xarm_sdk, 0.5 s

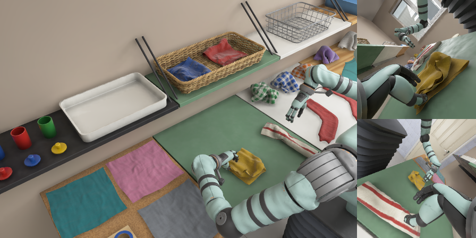R 426 -194 135, 0 0 -100, 1 100 0, 40, tips 12 13 104, 18 66 105, 3 66 105. L 462 132 26, 5 -47 -88, -11 87 -48, 30, tips 12 -18 105, 18 -61 106, 3 -61 105. Base. Camera -146 796 1028, 64 -42 -65, -58 -81 -4
right.set_servo_cartesian([425.9, -194.2, 135.0, 179.9, 0.2, 179.6])
right.set_gripper_position(420)
right.move_thumb(12.4, 13.4, 104.4)
right.move_index(18.1, 65.8, 104.9)
right.move_middle(3.3, 65.9, 105.3)
left.set_servo_cartesian([462.5, 131.6, 26.5, -151.6, -0.2, -173.2])
left.set_gripper_position(320)
left.move_thumb(12.4, -17.9, 104.6)
left.move_index(17.7, -60.8, 105.7)
left.move_middle(3.1, -60.9, 105.5)
base.move(0.0, 0.0, 0.0)

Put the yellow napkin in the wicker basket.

right.set_servo_cartesian([425.8, -194.0, 134.6, 179.9, 0.2, 179.6])
right.set_gripper_position(421)
right.move_thumb(12.6, 13.7, 104.4)
right.move_index(18.1, 65.4, 104.8)
right.move_middle(3.3, 65.5, 105.2)
left.set_servo_cartesian([462.8, 133.4, 54.2, -157.9, -0.2, -174.1])
left.set_gripper_position(403)
left.move_thumb(12.4, -14.0, 104.6)
left.move_index(17.7, -64.8, 105.8)
left.move_middle(3.1, -64.8, 105.5)
base.move(0.1, 0.0, 0.0)
